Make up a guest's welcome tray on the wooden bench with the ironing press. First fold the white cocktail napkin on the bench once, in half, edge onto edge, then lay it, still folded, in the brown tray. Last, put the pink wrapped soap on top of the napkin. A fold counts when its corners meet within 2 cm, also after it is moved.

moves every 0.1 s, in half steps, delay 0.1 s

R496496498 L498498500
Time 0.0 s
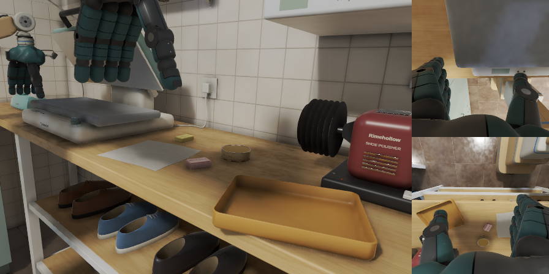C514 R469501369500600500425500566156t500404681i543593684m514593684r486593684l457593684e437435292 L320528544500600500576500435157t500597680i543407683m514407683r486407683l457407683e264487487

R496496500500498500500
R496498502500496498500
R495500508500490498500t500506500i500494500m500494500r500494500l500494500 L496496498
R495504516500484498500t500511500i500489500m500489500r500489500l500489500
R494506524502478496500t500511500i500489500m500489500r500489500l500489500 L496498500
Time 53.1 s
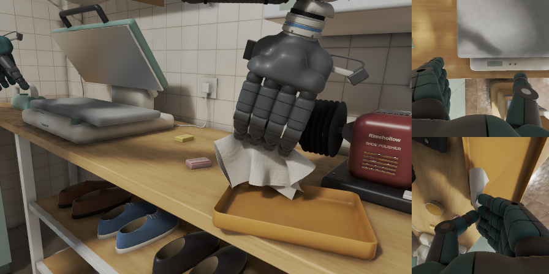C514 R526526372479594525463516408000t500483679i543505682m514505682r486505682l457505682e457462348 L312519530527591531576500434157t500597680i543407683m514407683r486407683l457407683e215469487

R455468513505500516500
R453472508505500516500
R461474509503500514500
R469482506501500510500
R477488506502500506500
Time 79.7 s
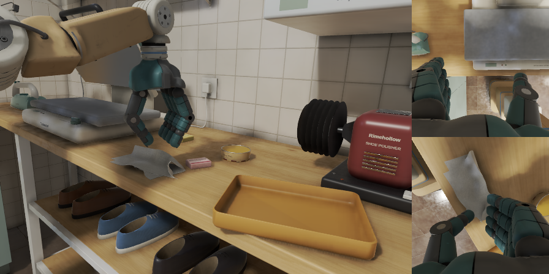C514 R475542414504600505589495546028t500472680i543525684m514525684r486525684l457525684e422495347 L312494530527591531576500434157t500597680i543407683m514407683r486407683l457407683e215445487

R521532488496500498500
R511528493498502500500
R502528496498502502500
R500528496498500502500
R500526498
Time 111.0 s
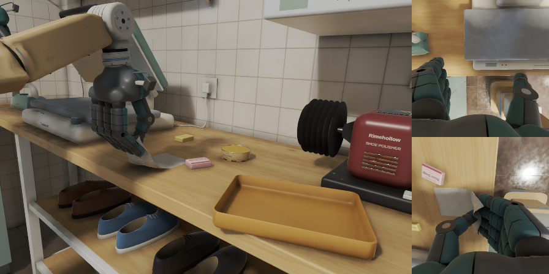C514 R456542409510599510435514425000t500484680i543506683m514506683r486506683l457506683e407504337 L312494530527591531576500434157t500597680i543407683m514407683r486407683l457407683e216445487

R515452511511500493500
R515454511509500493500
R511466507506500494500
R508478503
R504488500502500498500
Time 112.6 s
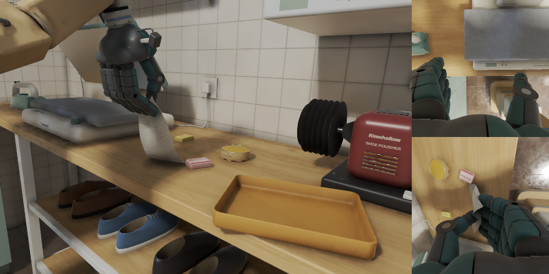C514 R464520416521595522435531430000t500484680i543506683m514506683r486506683l457506683e418497335 L312494531527591531576500434157t500597680i543407683m514407683r486407683l457407683e216445487

R520446506506508494500
R524450498506510494500
R531456486506514494500
R538462475504518494500
R545470463504524496500
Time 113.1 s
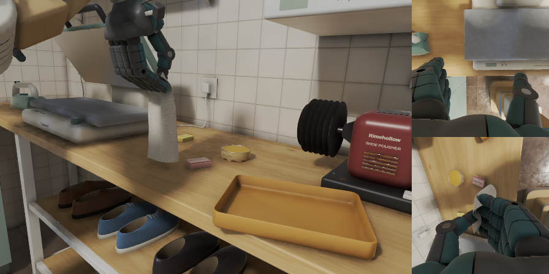C514 R472505416530592524430538440000t500484680i543506683m514506683r486506683l457506683e429487332 L312494530527591531576500434157t500597680i543407683m514407683r486407683l457407683e215445487

R550476456504526496500
R552482452502526496500
R554486448500526496500
R556492446502526496500
R561496443502528496500
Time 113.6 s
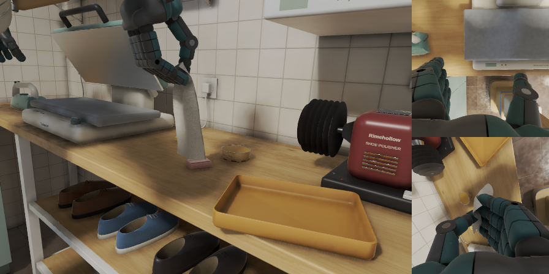C514 R486501403538591518418542460000t500484680i543506683m514506683r486506683l457506683e435476320 L312494530527591531576500434157t500597680i543407683m514407683r486407683l457407683e215445487

R563496439500530496500
R563496439500530496500
R563498439500530496500
R563498439500530494500
R565496439500528494500
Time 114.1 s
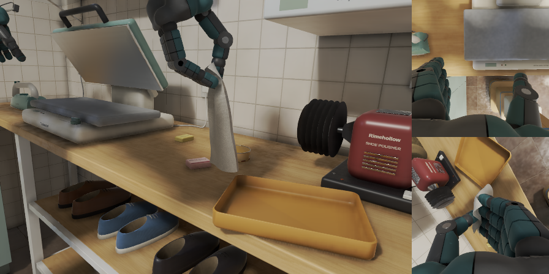C514 R504501387544589507412545485000t500484680i543506683m514506683r486506683l457506683e438466312 L312494530527591531576500434157t500597680i543407683m514407683r486407683l457407683e216445487

R567496443500526494500
R566498447500524496500
R564498451500522496500
R568496453500522496500
R572496453498520496500
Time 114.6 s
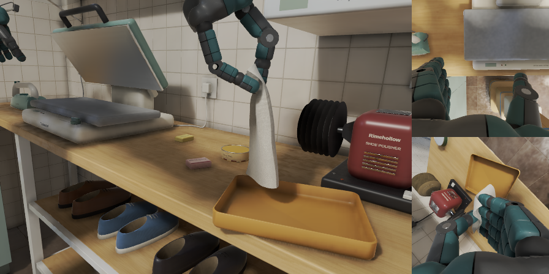C514 R521502374547588498412547504000t500484680i543506683m514506683r486506683l457506683e440461311 L312494530527591531576500434157t500597680i543407683m514407683r486407683l457407683e216445487

R574496454498518494500
R574498454498518494500
R574496454498520496500
R574496458498518496500
R573496462498516494500
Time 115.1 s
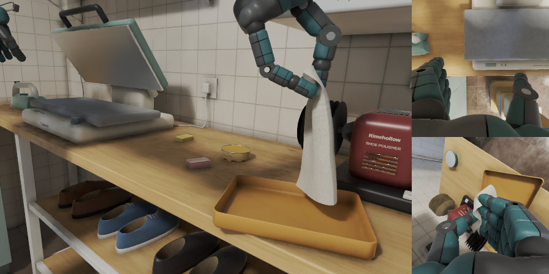C514 R545502360548587488416549521000t500484679i543506683m514506683r486506683l457506683e445459321 L313494530527591531576500434157t500597680i543407683m514407683r486407683l457407683e215445487

R569498465498514494500
R561498469498510494500
R550500476496506494500
R541498483496502494500
R533498491498500494500
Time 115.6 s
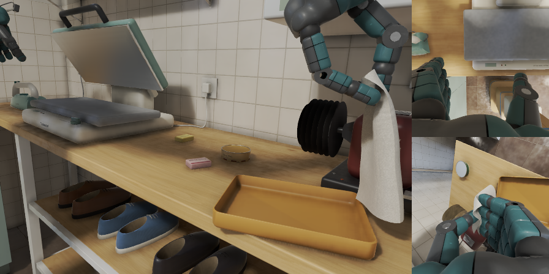C514 R562502351550585483420552528000t500484679i543506683m514506683r486506683l457506683e451454334 L313494530527591531576500434157t500597680i543407683m514407683r486407683l457407683e215445487

R520498496
R510498499
R502496500
R496494500498500498500
hold
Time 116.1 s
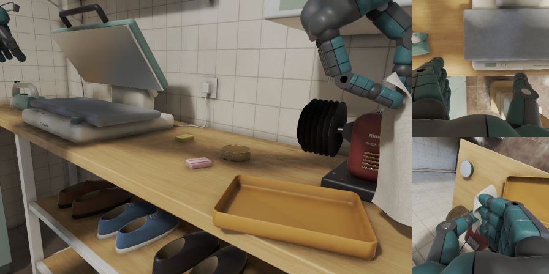C514 R565503350551584482421554527000t500484679i543506683m514506683r486506683l457506683e452452338 L313494530527591531576500434157t500597680i543407683m514407683r486407683l457407683e215445487

hold
hold
hold
R494494502
R492492501
